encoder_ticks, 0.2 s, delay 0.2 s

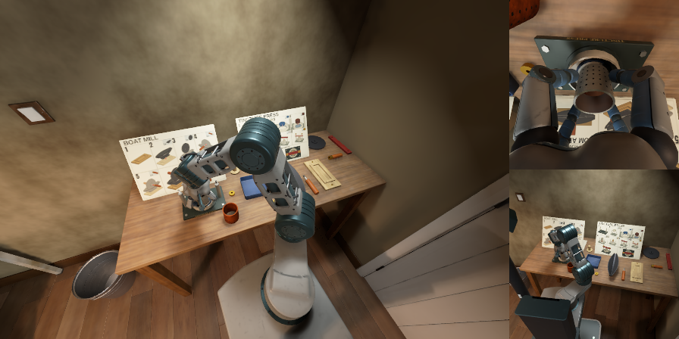R joints 34 -84 20 113 20 32 -5, 540 156 76, 36 -1 -93, 69 68 26, 76, tips 0 -48 157, 47 0 157, 0 48 158, -47 0 158. Torso joints 541. Base. Camera 13 129 715, 63 -30 -72, -42 -91 0
2438,1093,2277,3337,2271,2407,1988,76,0,-48,157,47,0,157,0,48,158,-47,0,158,541,0,0,2048

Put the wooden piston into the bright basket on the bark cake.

2433,1096,2251,3329,2279,2438,1975,78,0,-49,157,49,0,157,0,49,158,-49,0,158,541,0,0,2048
